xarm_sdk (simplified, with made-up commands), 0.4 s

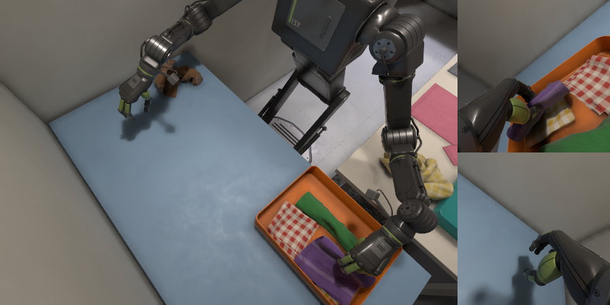R 617 -218 127, 15 0 -99, 99 1 15, 40, tips 15 19 124, 24 74 125, 6 74 126, -10 41 66, -22 39 59. L 431 542 79, 27 0 -96, -96 0 -27, 0, tips 16 -44 122, 23 -58 124, 6 -59 125, -10 -43 56, -22 -42 51. Base. Camera 749 347 830, -34 -32 -88, -76 65 5
right.set_servo_cartesian([617.4, -218.0, 126.9, 171.6, -0.1, 90.5])
right.set_gripper_position(352)
right.move_thumb(15.1, 19.4, 124.3)
right.move_index(24.1, 73.9, 125.5)
right.move_middle(5.9, 74.3, 125.5)
right.move_ring(-9.9, 40.7, 65.5)
right.move_little(-21.6, 39.0, 59.4)
left.set_servo_cartesian([431.2, 542.0, 78.8, -164.6, 0.0, -90.0])
left.set_gripper_position(0)
left.move_thumb(15.9, -44.4, 121.7)
left.move_index(22.8, -58.4, 124.5)
left.move_middle(5.7, -58.9, 124.5)
left.move_ring(-10.0, -42.6, 55.7)
left.move_little(-21.9, -42.0, 51.1)
base.move(0.0, 0.0, 0.0)

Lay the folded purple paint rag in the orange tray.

right.set_servo_cartesian([617.3, -217.9, 127.0, 171.6, -0.2, 90.5])
right.set_gripper_position(353)
right.move_thumb(15.3, 19.7, 124.3)
right.move_index(24.1, 73.5, 125.5)
right.move_middle(5.8, 73.9, 125.5)
right.move_ring(-9.9, 40.9, 64.6)
right.move_little(-21.2, 39.5, 59.1)
left.set_servo_cartesian([417.4, 541.7, 58.6, -162.7, -0.2, -90.0])
left.move_thumb(17.2, -56.4, 116.7)
left.move_index(21.7, -51.6, 122.4)
left.move_middle(5.3, -52.7, 121.9)
left.move_ring(-10.5, -42.2, 56.2)
left.move_little(-21.3, -41.3, 51.4)
base.move(-0.2, 0.0, 0.0)
